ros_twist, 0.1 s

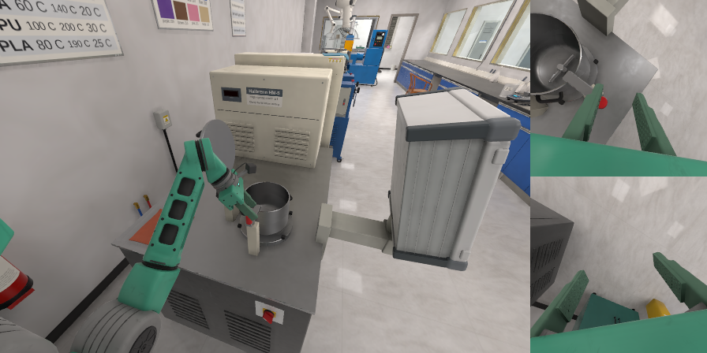R 378 -140 973, 0 0 -100, 0 -100 0, 104. L 414 506 1093, 50 -18 -85, -35 -94 0, 46. Base. Head 63 35. Camera 240 79 1545, 37 74 -57, 89 -45 0

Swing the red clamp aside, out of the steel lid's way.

right_twist: {linear: {x: 0.000, y: 0.000, z: 0.000}, angular: {x: 0.00, y: 0.00, z: 0.00}}
right_gripper: {position: 0.104}
left_twist: {linear: {x: -0.010, y: 0.032, z: -0.113}, angular: {x: 0.00, y: 0.00, z: 0.00}}
left_gripper: {position: 0.046}
cmd_vel: {linear: {x: 0.000, y: 0.000}, angular: {z: 0.00}}
head: {pan: 0.00, tilt: 0.00}
